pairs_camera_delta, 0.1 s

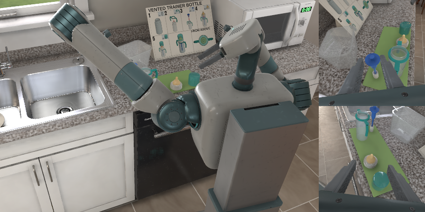R 205 -218 1626, -78 46 43, 6 -63 78, 76. L -159 -221 1588, 55 10 83, 72 45 -53, 40. Base. Camera 1008, 3 -78 -62

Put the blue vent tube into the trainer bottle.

R: position x=+0 y=+0 z=+0 | L: position x=+18 y=+3 z=+28 rotation rx=-0.1 ry=+0.4 rz=+0.3 | base forward=+0 left=+0 turn_left=+0.0
